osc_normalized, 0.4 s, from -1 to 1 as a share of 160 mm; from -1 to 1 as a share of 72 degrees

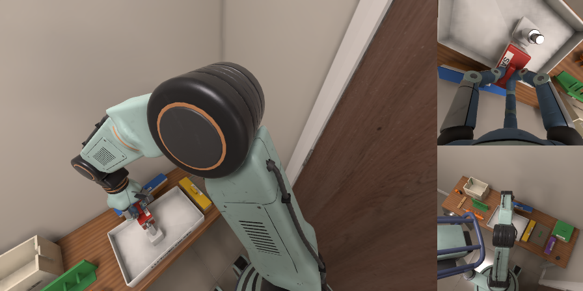R 415 165 120, 0 -2 -100, 1 100 -2, 6, tips 0 -16 146, 6 5 143, -6 5 143. Base. Head -45 40. Camera 34 150 635, 53 -54 -65, -71 -70 0

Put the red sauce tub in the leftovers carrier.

[-0.003, 0.005, -0.021, 0.000, 0.000, 0.000, 0.83, 0.000, 0.006, -0.006, 0.007, 0.000, 0.006, 0.000, 0.000, 0.006, 0.000, 0.000, 0.000, 0.000, 0.000]
